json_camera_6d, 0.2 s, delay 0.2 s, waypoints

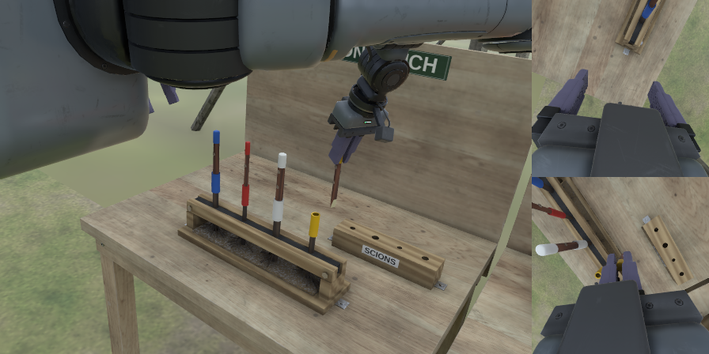R 149 -44 922, -25 69 68, 88 -13 46, 11. L -253 -176 1094, 34 91 25, -40 38 -84, 94. Base. Camera 627, 6 -90 -43
{"right": {"position": [0.149, -0.044, 0.922], "rotation": [-0.404, -0.710, 0.576, 0.880, -0.131, 0.456], "gripper": 0.011}, "left": {"position": [-0.253, -0.176, 1.094], "rotation": [0.855, -0.182, -0.486, -0.395, 0.379, -0.837], "gripper": 0.094}, "base": [0.000, 0.000, 0.000]}

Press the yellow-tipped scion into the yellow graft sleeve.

{"right": {"position": [0.117, -0.053, 0.869], "rotation": [-0.640, -0.628, 0.442, 0.692, -0.223, 0.686], "gripper": 0.000}, "left": {"position": [-0.253, -0.176, 1.093], "rotation": [0.854, -0.183, -0.486, -0.394, 0.382, -0.836], "gripper": 0.094}, "base": [0.000, 0.000, 0.000]}
